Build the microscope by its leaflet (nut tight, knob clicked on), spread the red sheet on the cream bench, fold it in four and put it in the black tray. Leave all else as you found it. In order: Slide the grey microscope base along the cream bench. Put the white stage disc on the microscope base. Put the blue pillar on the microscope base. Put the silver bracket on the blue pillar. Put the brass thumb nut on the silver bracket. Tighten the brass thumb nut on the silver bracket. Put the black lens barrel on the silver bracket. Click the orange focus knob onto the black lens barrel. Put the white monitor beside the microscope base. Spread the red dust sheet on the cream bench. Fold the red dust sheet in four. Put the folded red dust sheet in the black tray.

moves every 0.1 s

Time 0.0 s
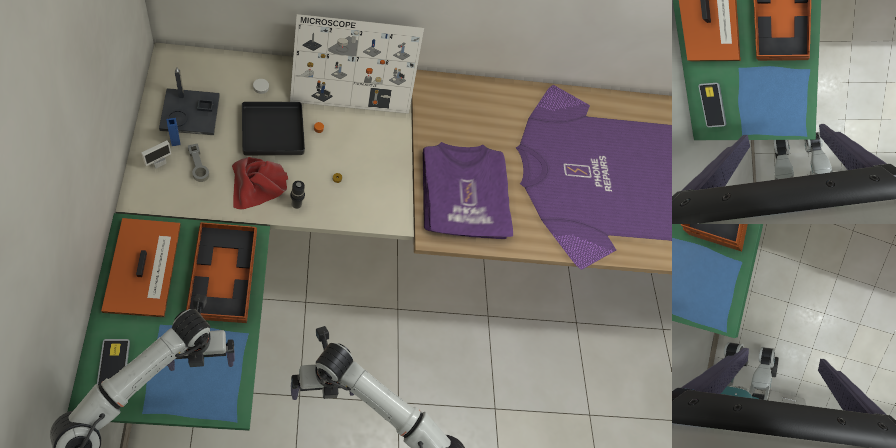C562 R536895342500600500599500510128e594840296 L462894357500600500600500510128e411839304

hold
R500498500 L500498500
R500493500e500493500 L500493500e500493500
R500486500e500485500 L500485500e500485500
R500479500e500480500 L500479500e500480500
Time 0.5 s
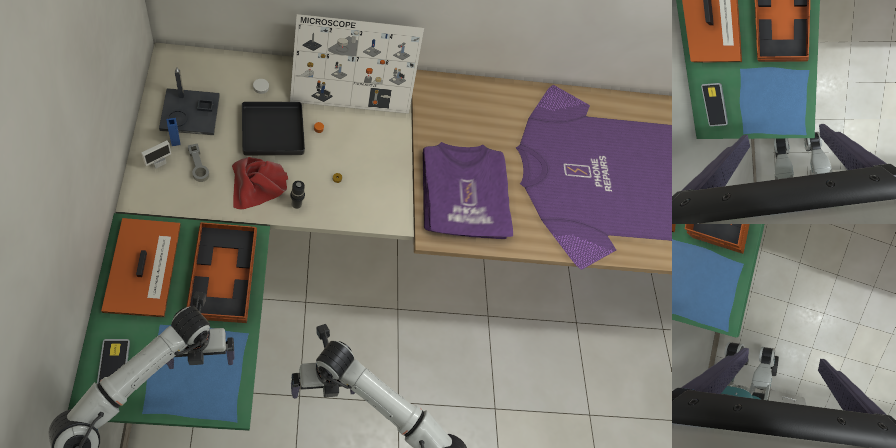C562 R536890342500600500599500510128e594837296 L462889357500600500600500510128e411836304

R500475500e499478500 L500475500e501479500
R500475500e499478500 L500475500e501478500
R500477500e499478500 L500477500e501478499
R500479500e500479500 L500479500e500479500
R500480500e500479500 L500480500e500479500
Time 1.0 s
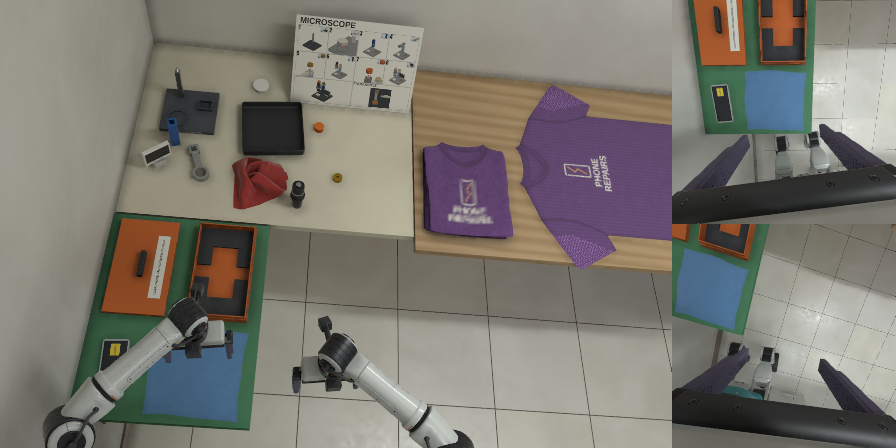C562 R536877342500600500599500510128e594825295 L462876357500600500600500510128e412824303

R500480500e500480500 L500481500e500480500
R500481500e500481500 L500481500e500481500
R500481500e500481500 L500481500e500481500
R500481500e500481500 L500481500e500481500
R500482500e500481500 L500481500e500481500
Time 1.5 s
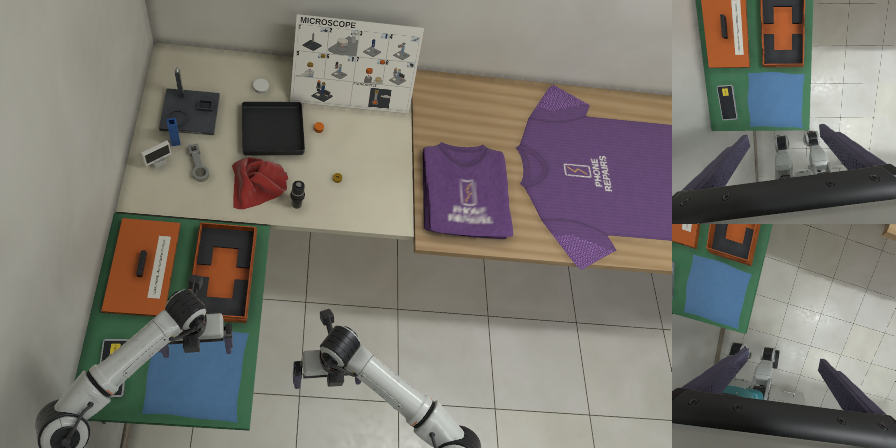C562 R536866342500600500599500510128e594815295 L462866357500600500600500510128e412814303

R500483500e501481500 L500483500e499481500
R500486500e502482501 L500487500e498481501
R500493500e502489501 L500493500e498488501
hold
hold
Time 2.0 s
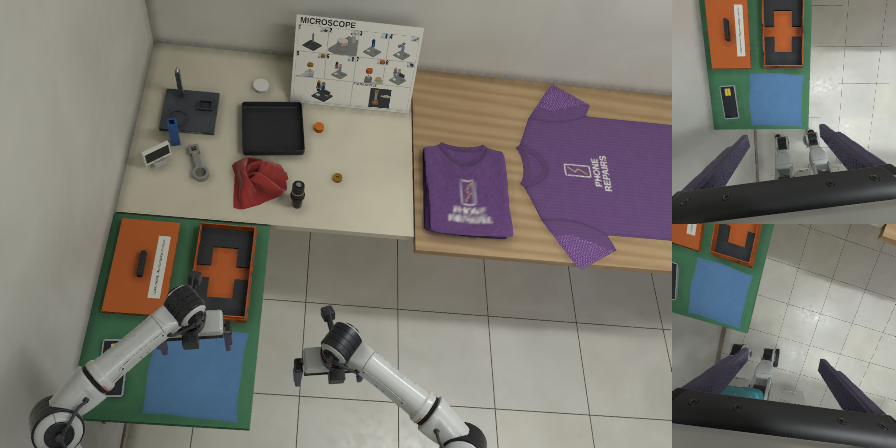C562 R536862342500600500599500510128e595808296 L462862357500600500600500510128e411806304

hold
hold
hold
B496500494
B488500479
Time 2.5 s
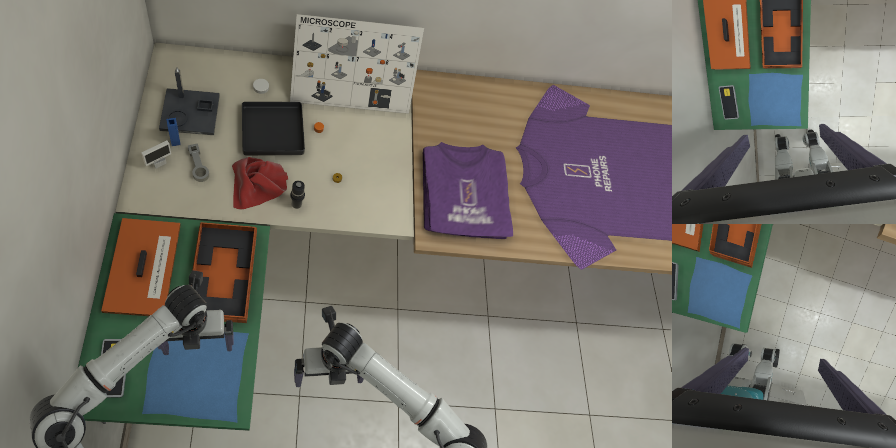C562 R538862340500600500600500509128e595808295 L464862357500600500600500509128e411807303

L501499499 B478501462
R502499497 B470501447
L502499498 B465502439
R501499499 B464502437
B467502442
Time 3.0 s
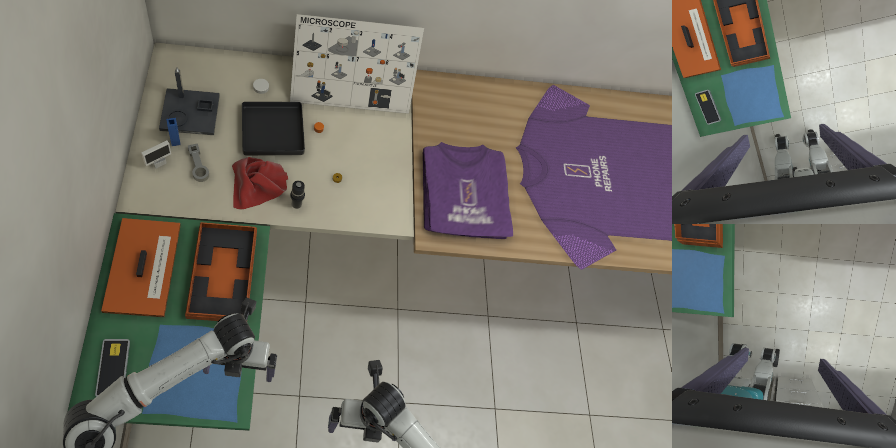C562 R557862310500600500599500488128e603808257 L489861342500600500599500488128e425807302

B473501452
B482501468
L499501502 B492501486
R498501503 L498501502 B499500497
B500500499
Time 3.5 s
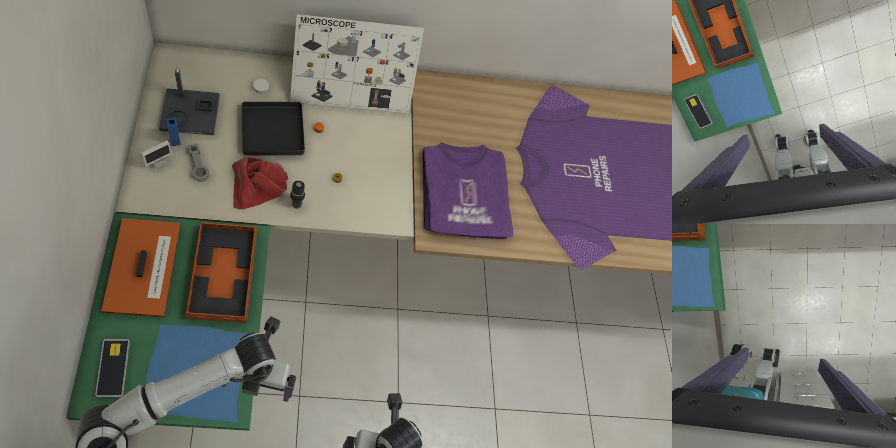C562 R562862298500600500598500480128e604808237 L496861335500600500598500480128e432807299

B499500497
B497500495
B496500493
L500500501 B495500492
B494500491
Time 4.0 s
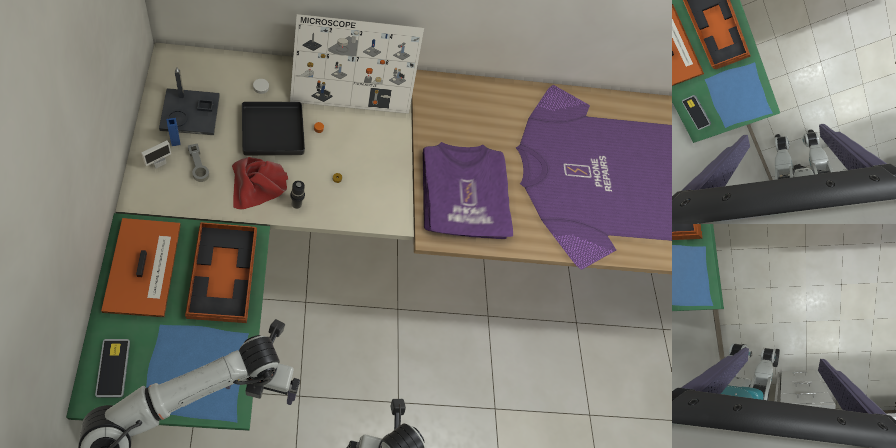C562 R564862295500600500597500478128e604808233 L499861333500600500597500477128e433807299

B494500489
B493500488
B493500487
B492500486
B491500485
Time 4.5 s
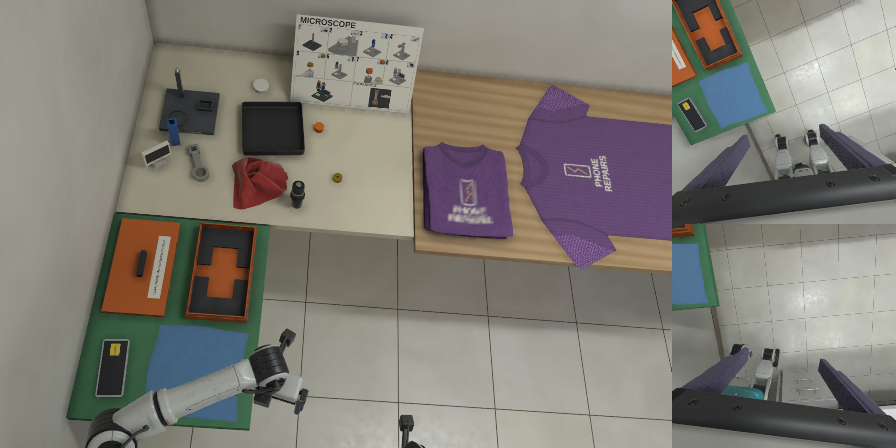C562 R567862287500600500596500473128e604808224 L504861329500600500596500473128e436807298

B491500485
B491500484
B491500483
B490500483
B490500483
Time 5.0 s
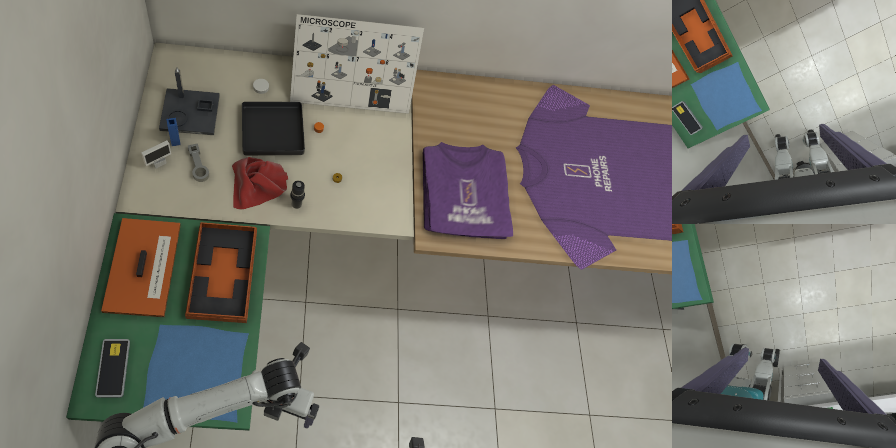C562 R570862277500600500594500467128e603808212 L509861322500600500594500467128e440807296

B490500482
B490500482
B490500483
B490501483
B491501483
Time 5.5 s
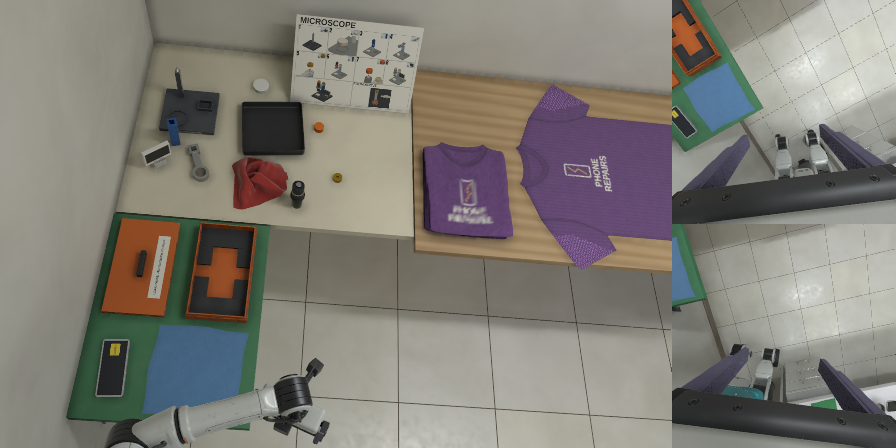C562 R572862266500600500592500461128e601808199 L515861315500600500592500460128e444807294

B491500484
B491500485
B491500485
B492500486
B493500487
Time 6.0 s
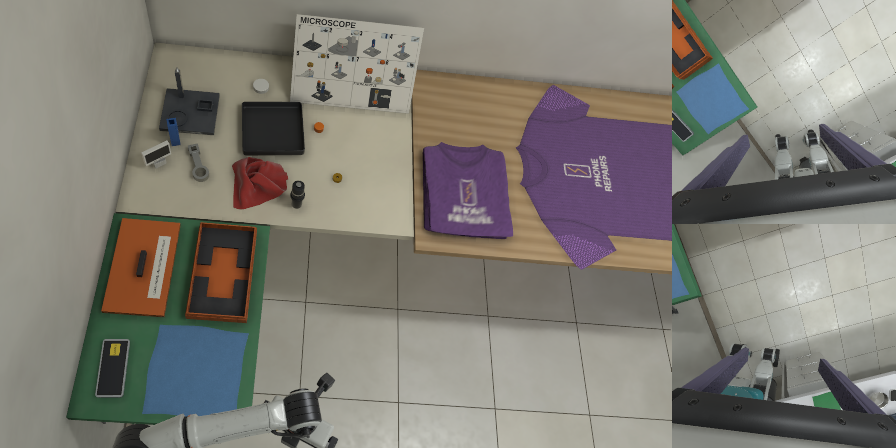C562 R574862256500600500590500455128e599808187 L519861309500600500589500455128e447807291

B494500488
B494500489
B494500491
B495500493
B497500494
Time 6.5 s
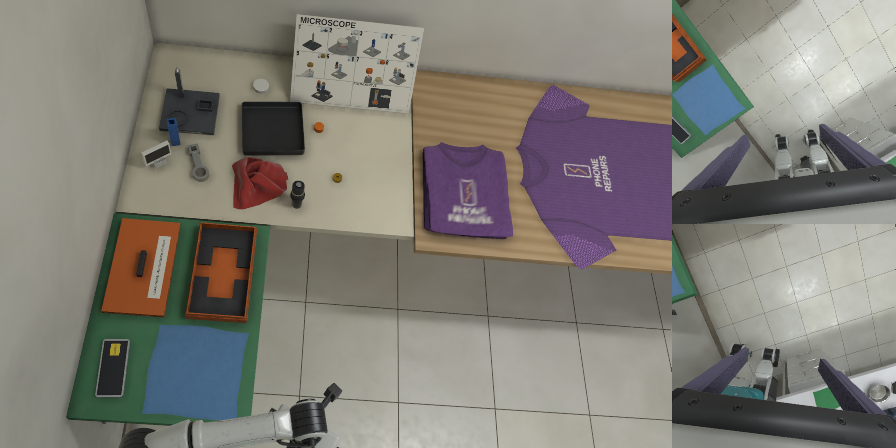C562 R574862250500600500588500452128e597808180 L522861305500600500588500452128e449807290

B498500495
B498500496
hold
hold
hold
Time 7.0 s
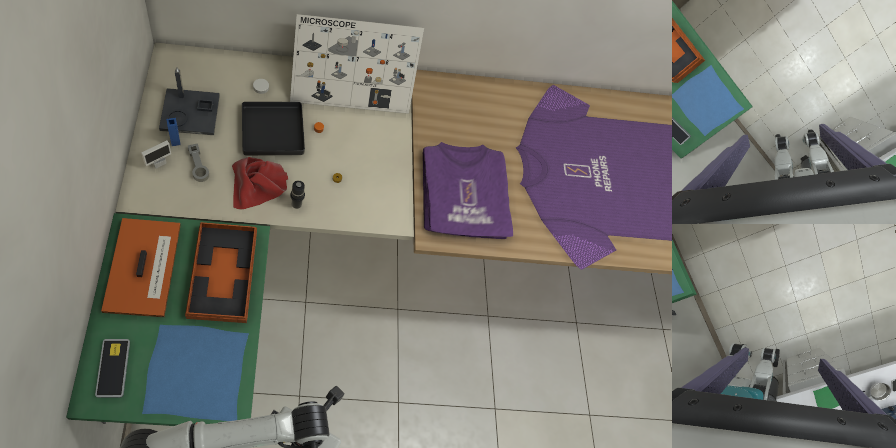C562 R575862249500600500587500451128e596808178 L523861304500600500587500451128e450807289

hold
hold
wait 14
B506500496
B518500488
B532499478
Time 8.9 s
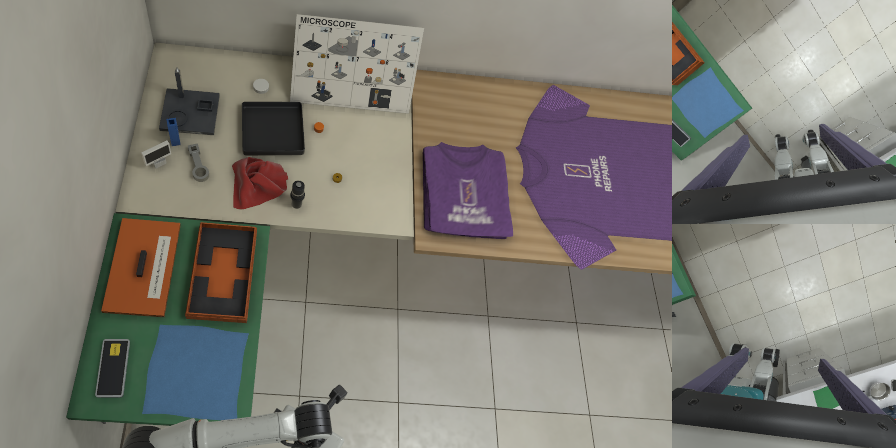C562 R576861250501600501587500450128e597808179 L525861306500600500587500450128e453807293

B545499469
R502501501 B554498462
B558498459
B559498459
L501500499 B556498461
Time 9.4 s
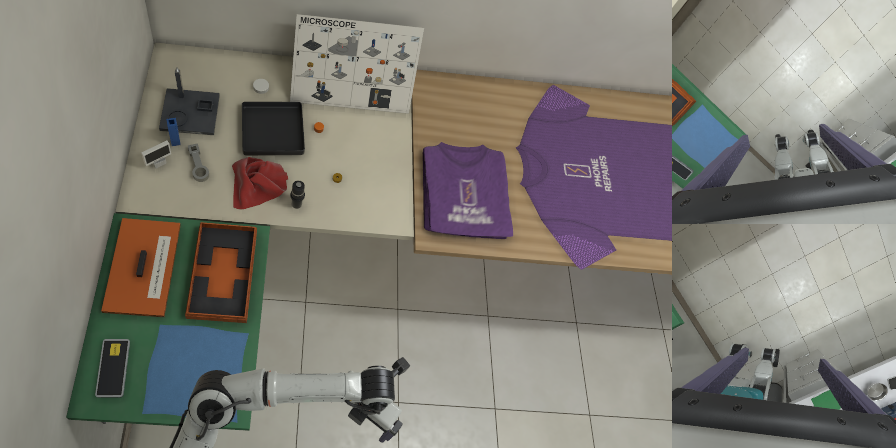C562 R600862260500600500579500439128e610808187 L557861323500600500579500438128e483807319

B549498466
B538499473
B524499482
R498499499 L497499499 B510500492
B505500503
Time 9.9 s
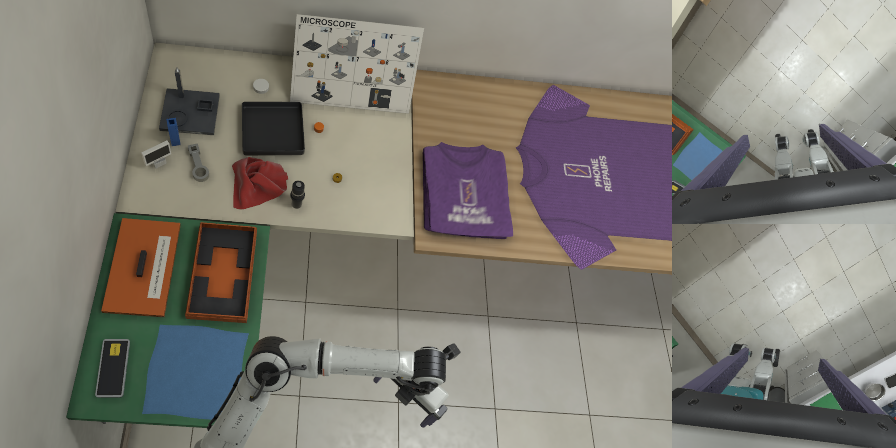C562 R615862265500600500573500432128e618808191 L578862331500600500573500432128e503807334

B511500514
B521500524
R502502503 B531501534
L501501503 B540502543
R499500502 L499500502 B548502551
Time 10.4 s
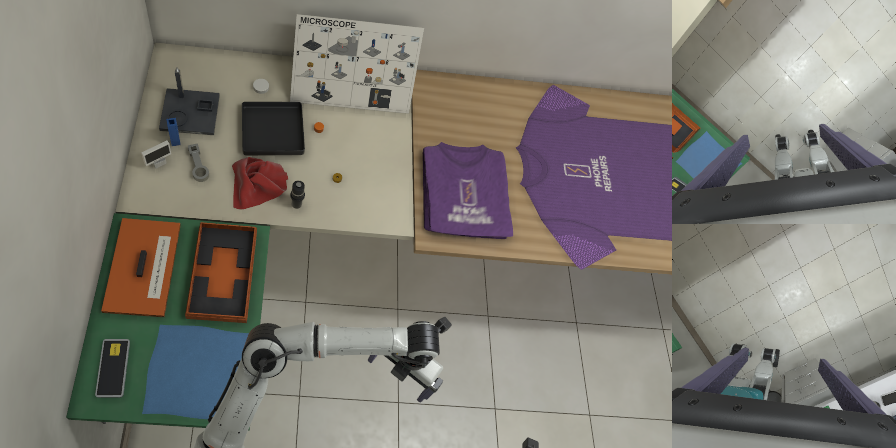C562 R619862285500600500580500440128e630808212 L575861347500600500580500440128e501807342

B554503557
B559503563
B563504569
L499500500 B566504573
B568505574
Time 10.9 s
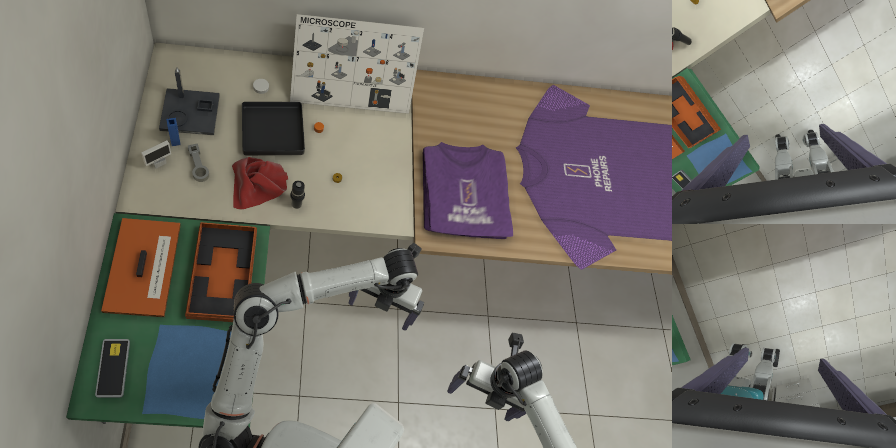C562 R622862337500600500592500461128e651808269 L565861386500600500592500461128e494807364

B569505575
B568505574
B566504572
B562504568
B558504563
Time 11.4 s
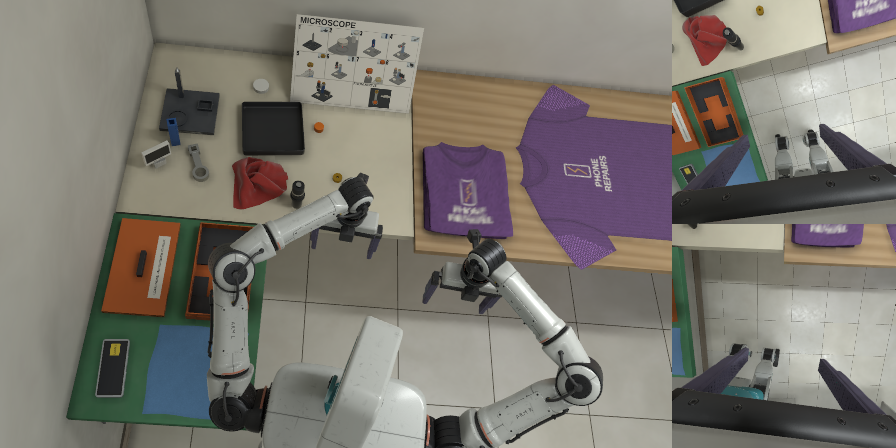C562 R611862395500600500599500488128e657808337 L542861426500600500599500488128e480807385

B552503557
B545502550
B538501542
B530501532
B520501522
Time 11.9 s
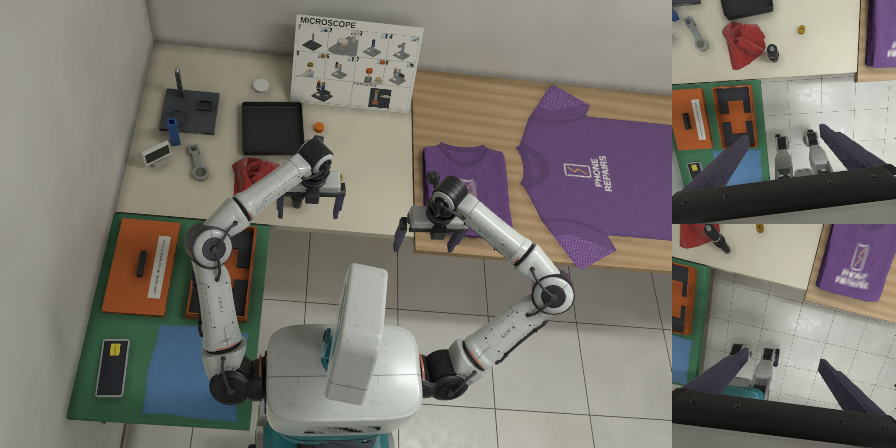C562 R595862429500600500600500506128e651807380 L522861448500600500600500505128e468807396

L501499499 B511500512
R501499497 B505500504
L502499499 B507500499
R501500500 B515500496
B526499495
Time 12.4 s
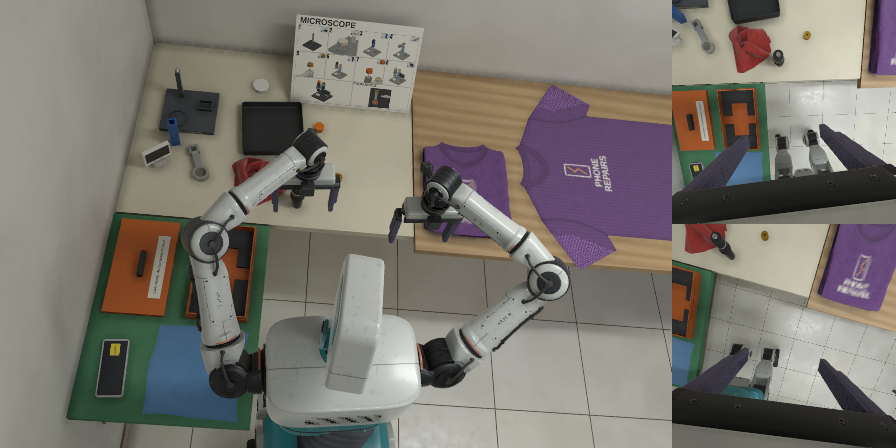C562 R593862434500600501600500507128e650808387 L520861452500600500600500507128e467807401

B535499494
B543500492
B549500491
B555500490
B560499488
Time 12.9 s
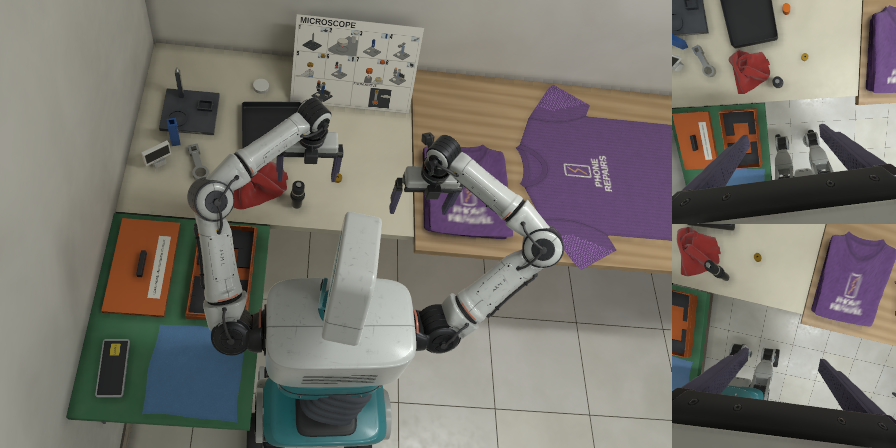C562 R595862457500600501600500504128e650808408 L522861477500600500600500504128e468807427

B564499487
B567499487
B569499487
B569499486
B568499486
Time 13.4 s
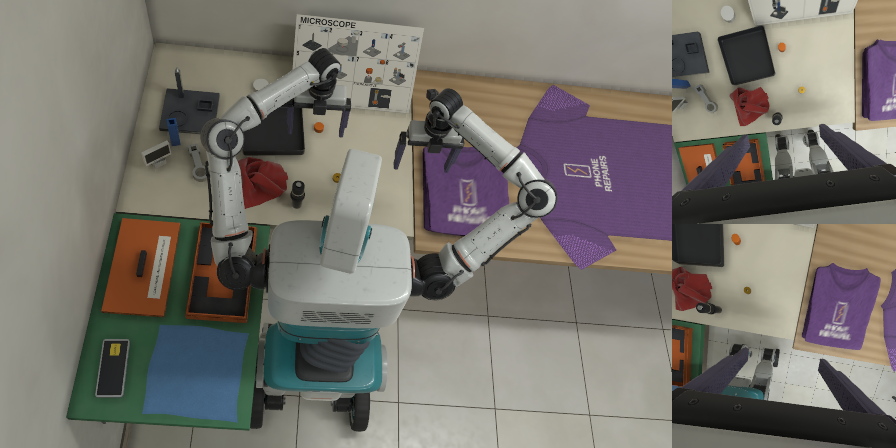C562 R599862491500600500600500499128e652808439 L527861515500600500600500499128e471807467

B567499487
B564500488
B560500489
B555499489
B549499490
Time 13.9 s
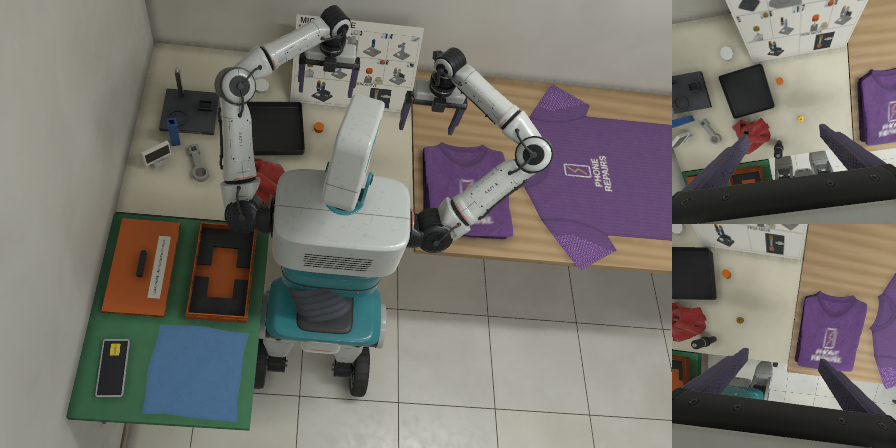C562 R605862523500600500600500495128e655808468 L534861550500600500600500494128e475807505

B542500492
B534500494
B526500495
B517500496
B508500498
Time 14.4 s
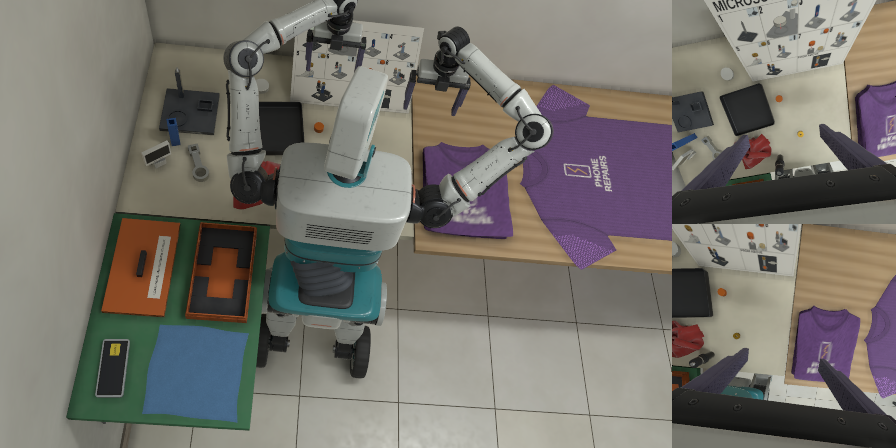C562 R608862539500600500600500492128e657808483 L538861567500600500600500492128e478807524

hold
hold
hold
hold
L493503502500497500460
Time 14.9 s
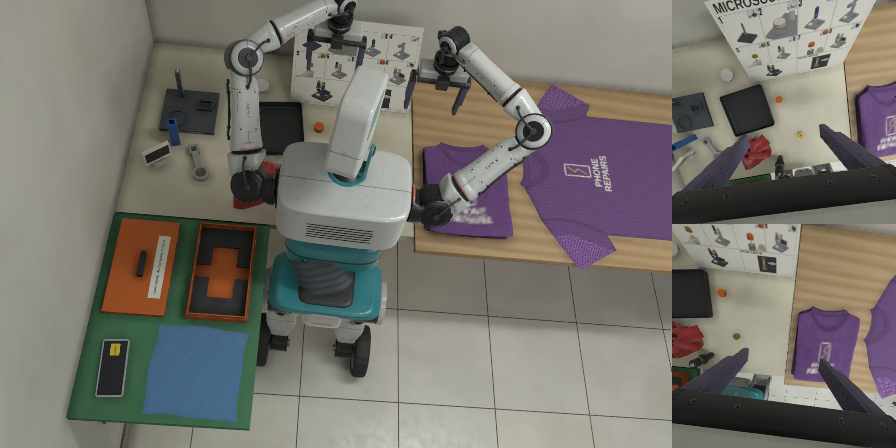C562 R608862539500600500600500492128e657808483 L538861567500600500600500492128e478807524

L484506505501494500460
L471510509502490501460
L461514512502485501500
L454517514502482501460e467503493
L451518515503482501460e468503491
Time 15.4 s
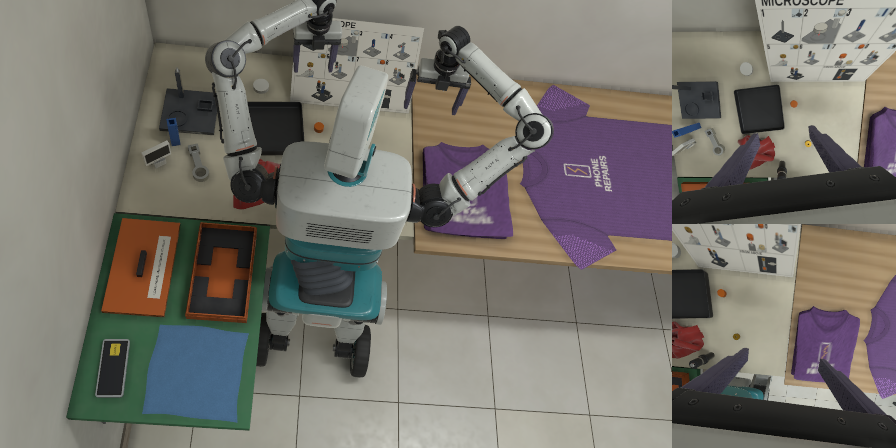C562 R608862539500600500600500492128e657808483 L521867573499600503599501514083e465808522

L451517514503482501468e469505491
L452517514503482501500e472507492
L452517515503481501500e474508493
L451518515502481501500e473514496
L451518514503482502500e473518498
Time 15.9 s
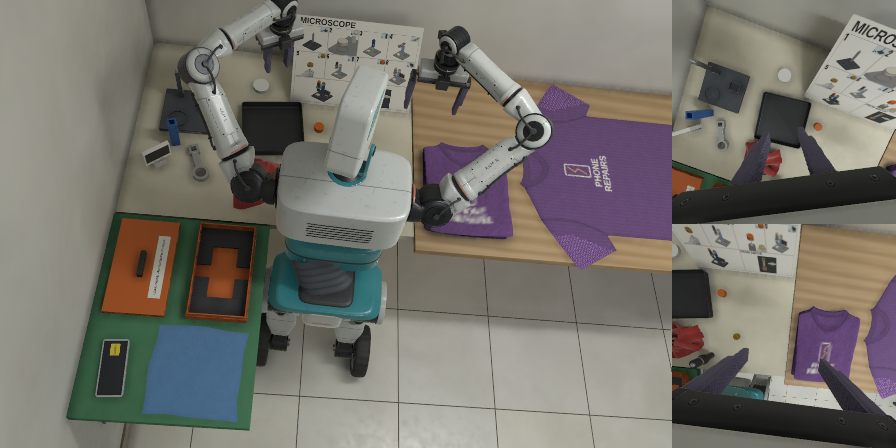C562 R608862539500600500600500492128e657808483 L495877580496600507588500548051e449813518

L451518514503482502500e474520497
L451517514503482502500e478520498
L451517515502481502500
L451518514502481503500
L451518514502482503500e487518501
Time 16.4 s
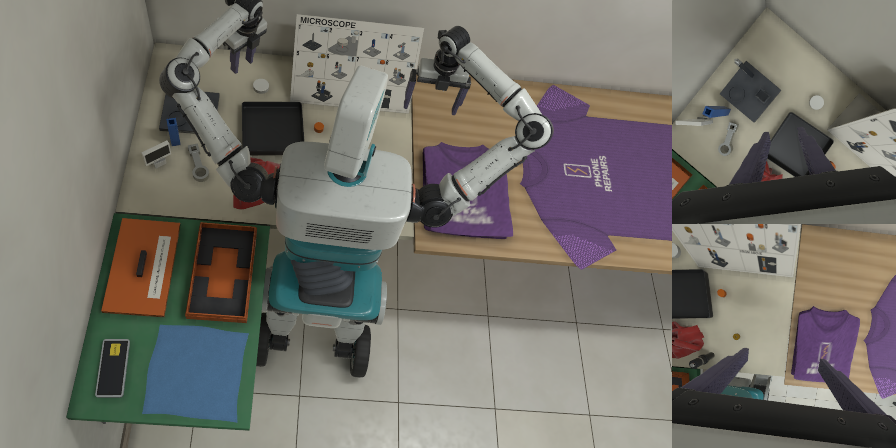C562 R608862539500600500600500492128e657808483 L468887588489599509566501575051e438823517

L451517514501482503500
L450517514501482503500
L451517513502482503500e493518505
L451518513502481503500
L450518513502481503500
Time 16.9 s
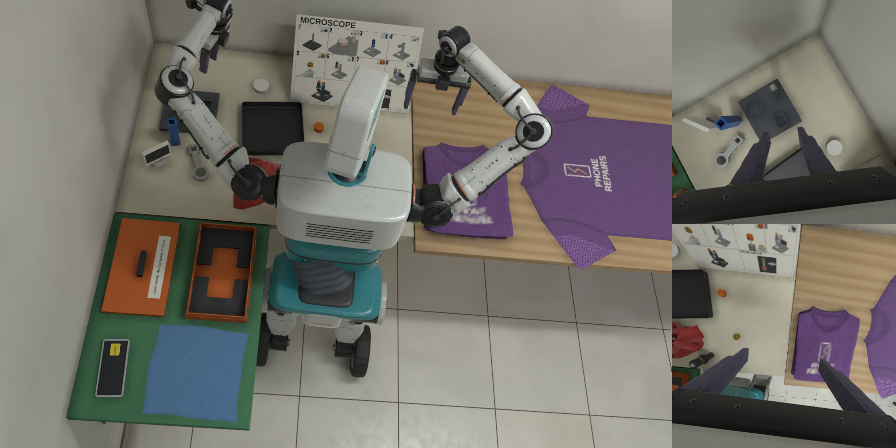C562 R608862539500600500600500492128e657808483 L441897595482598505536501593051e434833519

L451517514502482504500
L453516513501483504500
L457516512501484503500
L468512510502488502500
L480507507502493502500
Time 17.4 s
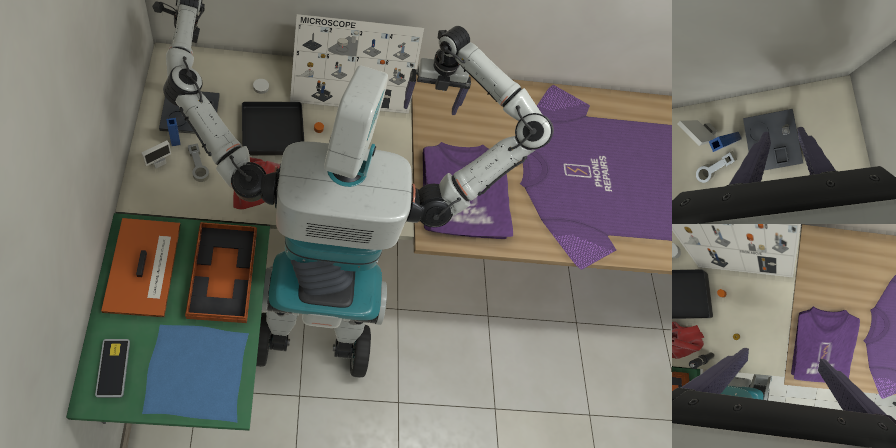C562 R608862539500600500600500492128e657808483 L417905601477597501506501600051e438840526

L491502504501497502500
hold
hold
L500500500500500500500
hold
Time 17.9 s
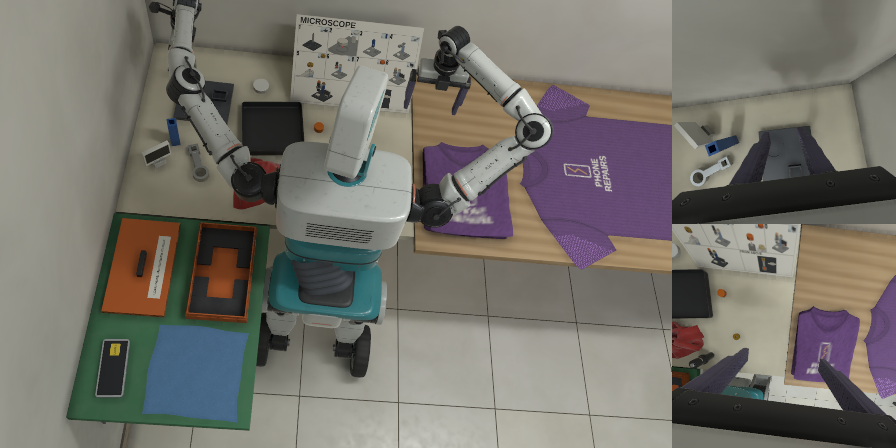C562 R608862539500600500600500492128e657808483 L414906602475597501503500600051e439841527

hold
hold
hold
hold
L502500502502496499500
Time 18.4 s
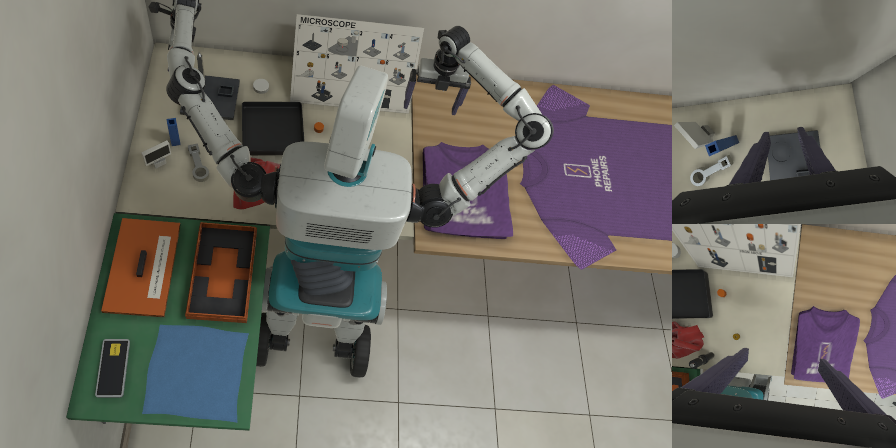C562 R608862539500600500600500492128e657808483 L414906602475597501503500600051e439841527

L505500504503490497500
L509500508505483493500
L512501511508476491500
L513501513510472490500
L514500514510470490500
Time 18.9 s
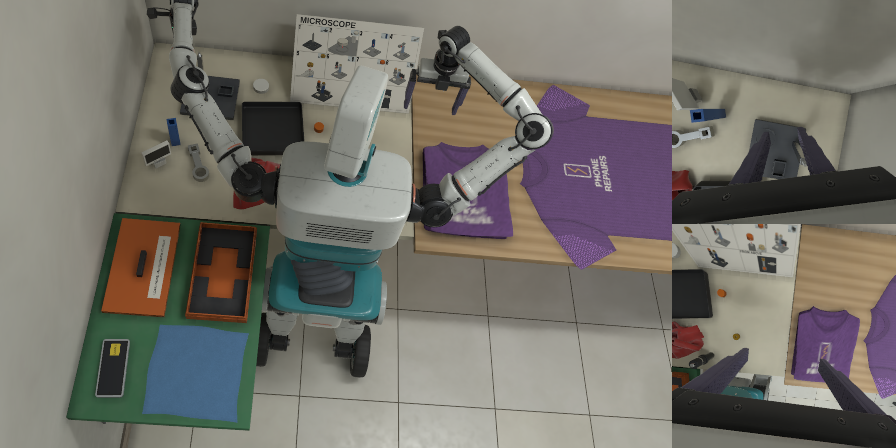C562 R608862539500600500600500492128e657808483 L419906607487599506467490594051e441843529

L513500514510470489500
L514500515510471489500
L513500514510470489500
L513499515510470489500
L512499515510470489500
